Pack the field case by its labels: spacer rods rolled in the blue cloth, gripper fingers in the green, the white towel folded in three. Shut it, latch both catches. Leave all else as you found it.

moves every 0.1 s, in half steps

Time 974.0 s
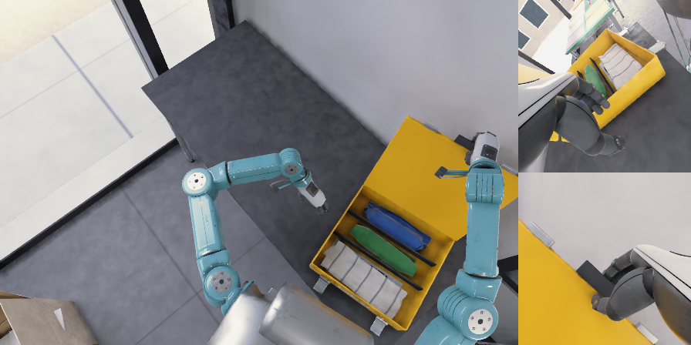C567 R631721358521591535547460578014t516537621i521565624m504565623e604719258 L529793345500600501420500560050t515486624i521421625m504421625e443750347

Rt500503500i500494499m500497500
Rt500499501i500497500m500500501
Rt500497501i500498500m500501501
Rt500498500i500505500m500505500
Ri500507499
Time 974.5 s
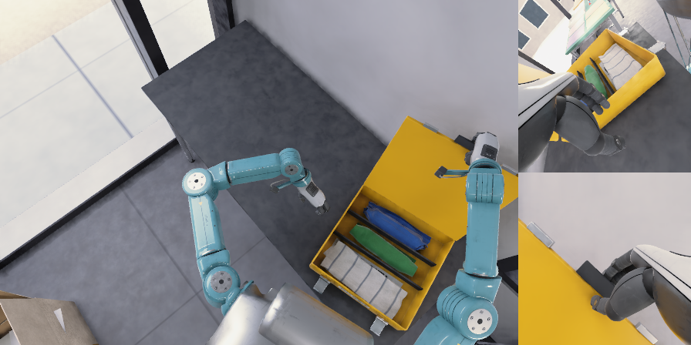C567 R631721358521592534547460579018t516534622i521567624m504567624e604719258 L529793345500600501420500560050t515486624i521421625m504421625e443750347

Rt500499499i500507499m500503499
Rt500500499i500503500
Rt500501500i500498500m500499500
Rt500498502i500496501m500499501
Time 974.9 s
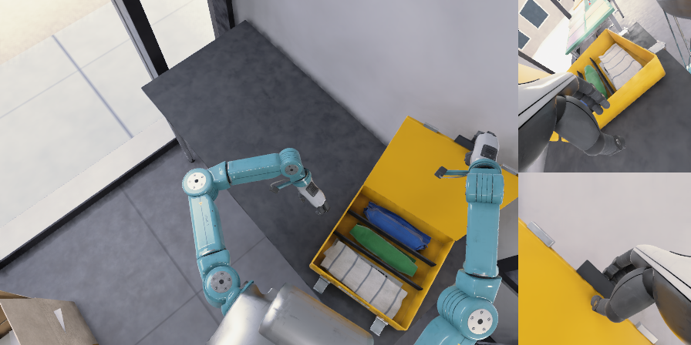C567 R631721358521592535547460578021t516534621i521571624m504568623e604719258 L529793345500600501420500560050t515486624i521421625m504421625e443750347

Rt499496502i500496501
Rt499496502m500500501
Rt499497501m500500501
Rt500497501
Rt500498501
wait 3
B499500500
